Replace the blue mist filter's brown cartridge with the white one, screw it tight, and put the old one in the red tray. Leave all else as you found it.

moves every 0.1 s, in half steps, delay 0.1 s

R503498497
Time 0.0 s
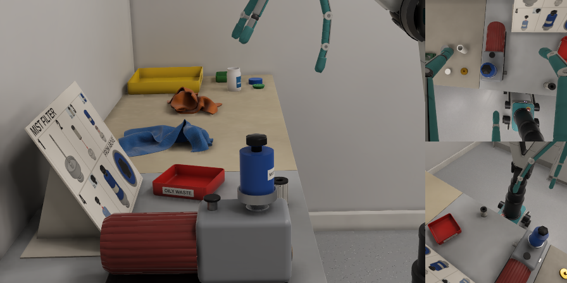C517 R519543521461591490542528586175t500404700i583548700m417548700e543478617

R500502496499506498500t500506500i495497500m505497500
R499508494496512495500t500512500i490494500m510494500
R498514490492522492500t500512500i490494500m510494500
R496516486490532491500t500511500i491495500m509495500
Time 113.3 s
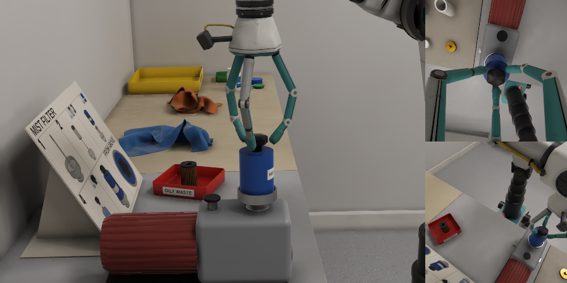C517 R514580509500600500524500597043t500472699i524514699m476514699e530509596

R503498501500366500500
R502498499500366500500
R502498499500368500500
R502500499500368500500
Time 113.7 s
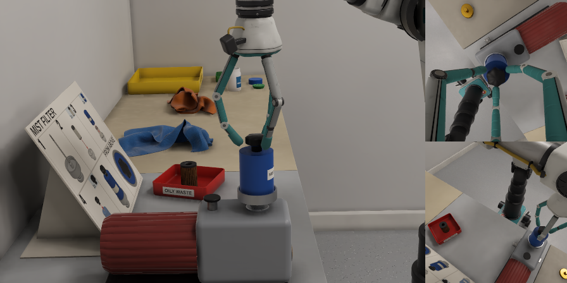C517 R514580509500600500445500584043t500472699i524514699m476514699e528513596

R504500498500366500500
R502498499500366500500
R504498498500366500500
R502498499500368500500
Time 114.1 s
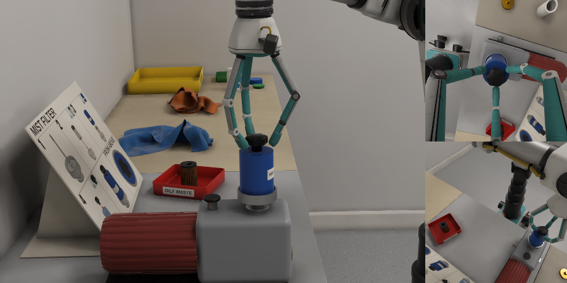C517 R514580509500600500402500518043t500472699i524514699m476514699e528515596

R502498499500374500500
R503498501500412500500
hold
R504498498500486500500
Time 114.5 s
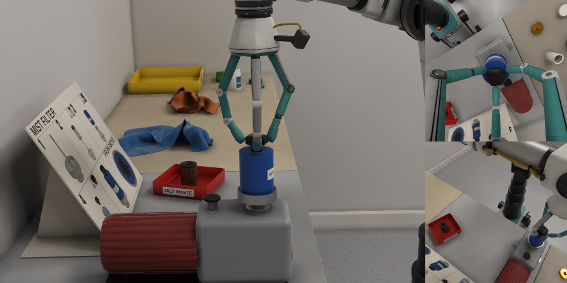C517 R514580509500600500415500447043t500472699i524514699m476514699e527518596

hold
R504498498
Rt500501500i498499500m502499500
R503498501500504500500t500507500i493496500m506497500
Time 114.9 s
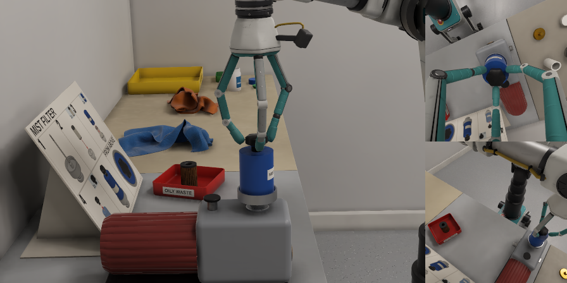C517 R514580508500600500419500442043t500472699i524514699m476514699e527518596

R502498499500508500500t500510500i490495500m510495500
R502498499500516500500t500502500i497498500m503498500
R502498499500528500500t500510497i486492495m514492495
R502500499500560500500t500521492i472484487m528484488
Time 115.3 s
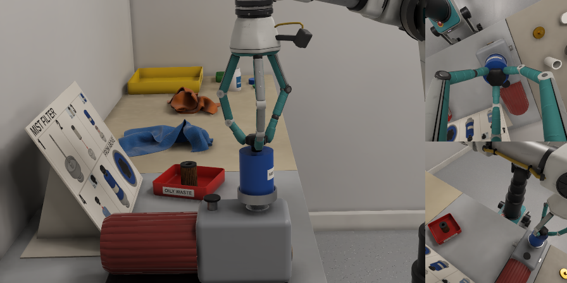C517 R514580509500600500416500445033t500477700i520511700m480512700e527518596

R502498499500594500500t500528489i463481482m535479483
R502498499501616502500i464482483e504484500
R502498499501624502500t500526490m533478484
R502496499500626500500
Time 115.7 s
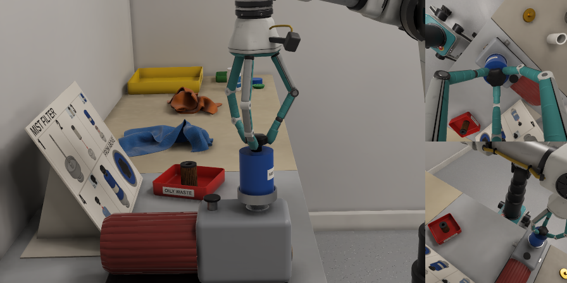C517 R514581509500600500400500490029t500480698i519509699m482512698e527517596

R502498499500628500500
R502498499500628500500
R502498499500628500500
R502496499500626500500
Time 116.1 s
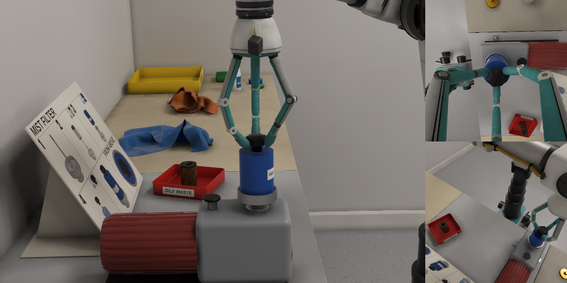C517 R514581509500600500422500563029t500480698i519510699m482512698e528514596

R502496499500626500500
R502498499500626500500t500525491i464483483m532477484e506484499
R503498501500628500500
R503496501500628500500
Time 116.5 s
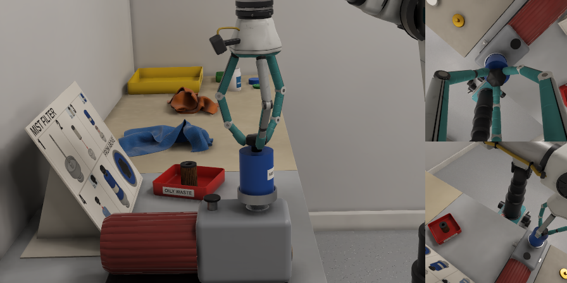C517 R514581508500600500488500599029t500480698i519510699m482512698e529511596

R503496501500628500500
R504496498500626500500
R504498498500626500500
R504498498500626500500
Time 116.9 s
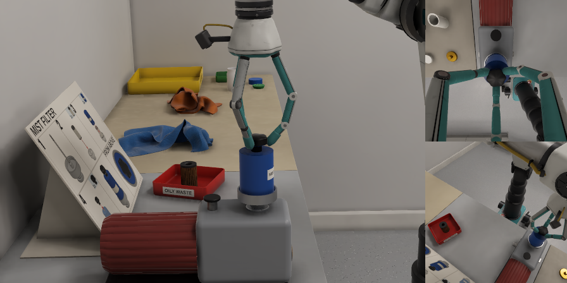C517 R514581509500600500561500579029t500480698i518510698m482511698e530508596

R504498498500628500500e510478498
R504496498501628502500
R502496499500626500500
R502498499500618500500i463484484m532476484
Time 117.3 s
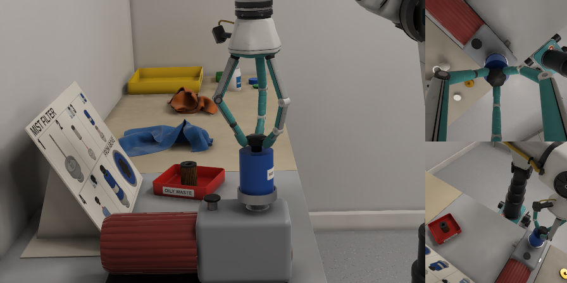C517 R514581509500600500599500514029t500480698i519509698m482511698e532504596

R502498499500606500500
R502496499500590500500i462486483
R504496498501576502500m530474484
R504498500500562500500
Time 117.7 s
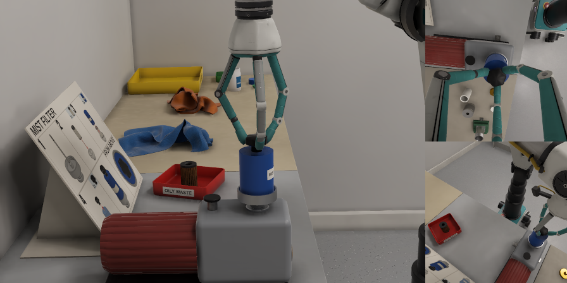C517 R513581509500600500587500450028t500480698i520508699m484513698e533501595

R504496500500548500500i459489483m527472484
R504496500500530500500i458490483m526471484
Ri458492483m525470484
hold
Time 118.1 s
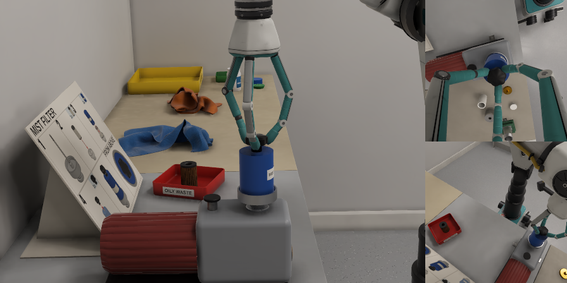C517 R513581508500600500568500426028t500480698i521507699m485513698e534500595

Ri457492482m525469484
hold
Rt500519493i470489488m522481489
Rt500506498i488498497m507492497
Rt500499500i500501500m499500500
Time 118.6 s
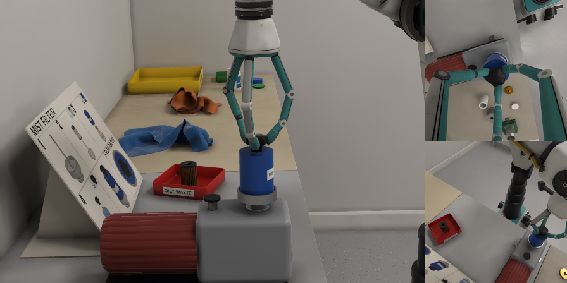C517 R513581508500600500567500425029t500479698i521506699m485514698e534500595

Rt500499500i501501500m499500500
R503496501t500499500i501502500m498500500
Rt500499500i502502500m498500500
R503494501t500495500i505504500m493503500
R502490499t500487501i509508501m488505501
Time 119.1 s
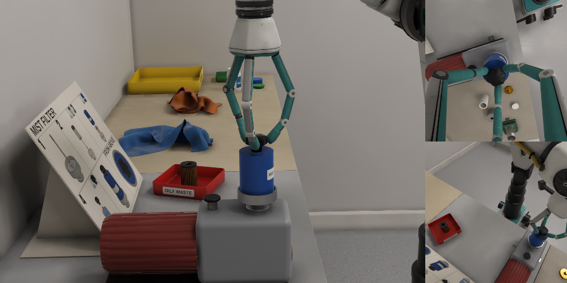C517 R514580509500600500566500425035t500476698i523508699m482515699e534500595

R502480499t500483501i512511500m484506500
R502464499t500482501i514512500m483507500
R503448501499498503500t500482500i515511500m483507500
R508440509491492508500t500486500i513508500m486507500
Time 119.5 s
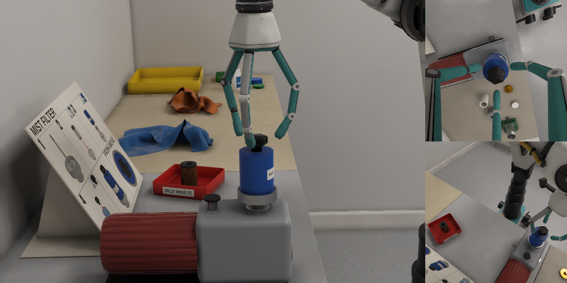C517 R514578509500600500566500425070t500458699i536520699m465521699e535498595

R516440517483486516500i508505500
R524450527478480520500m496502500
R529456531477478523500
R531466532478478525500
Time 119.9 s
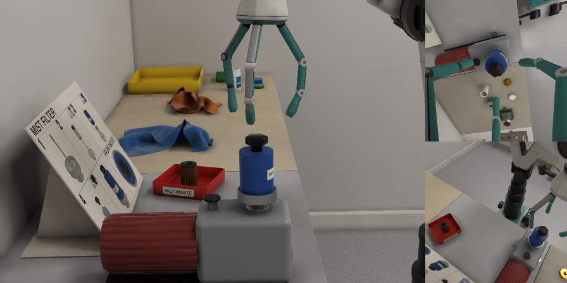C517 R515568510493599492571499430099t500444699i549528699m452528699e536491604

R532472534478478525500
R535476535481478526500
R533482536483480522500
R530492530486484519500
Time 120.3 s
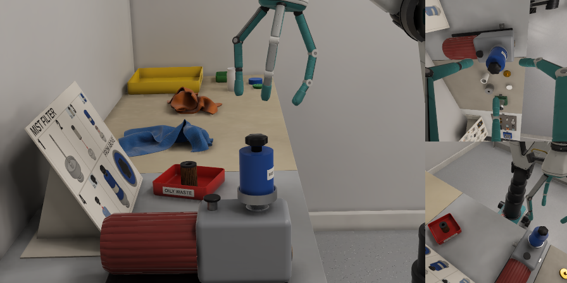C517 R519562516480595476580502440099t500444699i549528699m451528699e538484621

R525502522490490513500
R515506511495494509500e508490525
hold
hold
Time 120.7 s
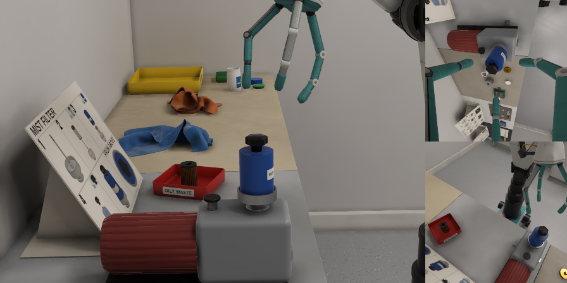C517 R523562520472591468584506446099t500444699i549528699m451528699e540481630

hold
R501498497
hold
hold
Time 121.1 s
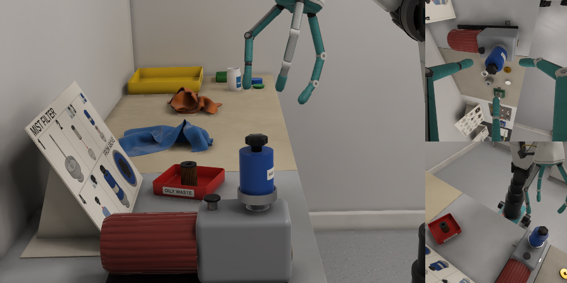C517 R523562520472591468584507446099t500444699i549528699m451528699e541480630

R503498497
hold
hold
hold
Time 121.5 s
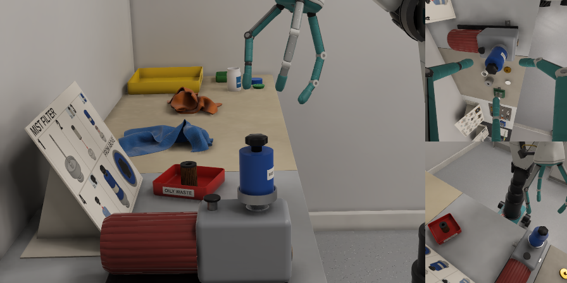C517 R523562520472591468584507446099t500444699i549528699m451528699e541480630

hold
hold
hold
hold
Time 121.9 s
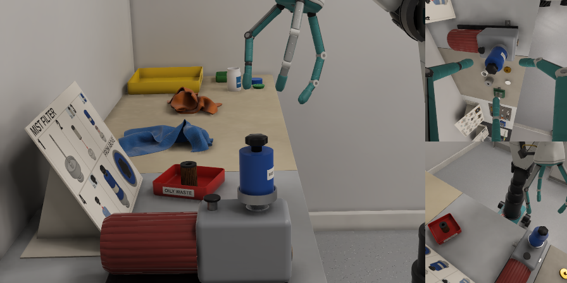C517 R523562520472591468584507446099t500444699i549528699m451528699e541480630

done
